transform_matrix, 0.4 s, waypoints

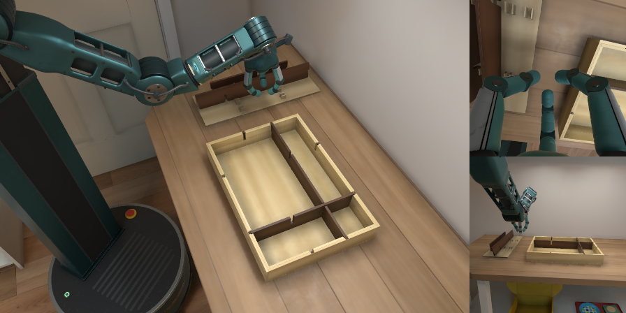R 426 440 118, 5 8 -100, 51 -86 -4, 25, tips 0 -21 153, 18 10 153, -18 10 152. Base. Camera 790 -342 846, -34 55 -76, 88 47 -6
matrix: 0.858 0.511 0.054 0.426 0.506 -0.859 0.083 0.440 0.089 -0.044 -0.995 0.118; gripper: 0.025; thumb: 0.000 -0.021 0.153; index: 0.018 0.010 0.153; middle: -0.018 0.010 0.152
base: 0.000 0.000 0.000

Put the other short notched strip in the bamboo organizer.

matrix: 0.674 0.732 0.099 0.326 0.723 -0.682 0.112 0.550 0.149 -0.003 -0.989 0.098; gripper: 0.024; thumb: 0.000 -0.021 0.152
